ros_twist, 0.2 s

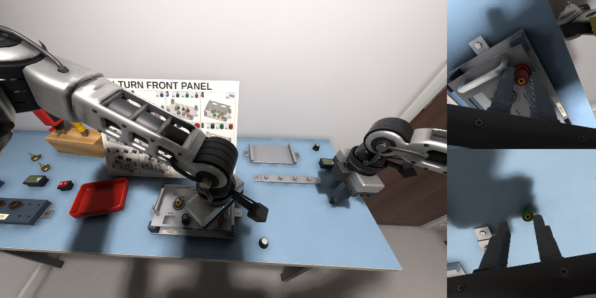R 369 -317 43, 1 0 -100, -100 3 -1, 30. L 286 14 65, 0 0 -100, -71 71 0, 19. Base. Head 0 46. Camera 121 0 471, 70 0 -72, 0 -100 0

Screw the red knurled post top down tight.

right_twist: {linear: {x: 0.000, y: 0.000, z: 0.000}, angular: {x: 0.00, y: 0.00, z: 0.00}}
right_gripper: {position: 0.030}
left_twist: {linear: {x: 0.000, y: 0.000, z: 0.000}, angular: {x: 0.02, y: 0.00, z: 0.33}}
left_gripper: {position: 0.019}
cmd_vel: {linear: {x: 0.000, y: 0.000}, angular: {z: 0.00}}
head: {pan: 0.00, tilt: 0.00}
